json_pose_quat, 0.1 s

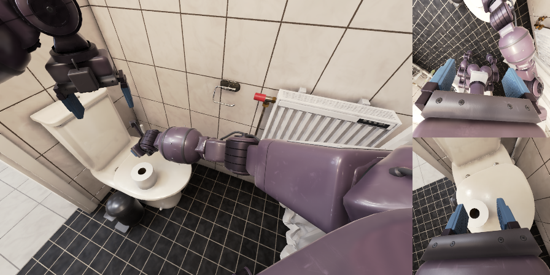R 818 72 239, 58 38 -72, 55 -83 0, 58. L 636 66 600, 0 0 -100, 0 -100 0, 94. Camera 272 -31 811, 63 -26 -73, -38 -92 0
{"right": {"position": [0.818, 0.072, 0.239], "rotation": [0.108, -0.887, -0.267, -0.361], "gripper": 0.058}, "left": {"position": [0.636, 0.066, 0.600], "rotation": [0.000, 1.000, 0.001, 0.001], "gripper": 0.094}}

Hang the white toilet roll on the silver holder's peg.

{"right": {"position": [0.814, 0.072, 0.207], "rotation": [0.109, -0.890, -0.266, -0.354]}, "left": {"position": [0.639, 0.066, 0.571], "rotation": [0.001, 1.000, 0.001, -0.010]}}
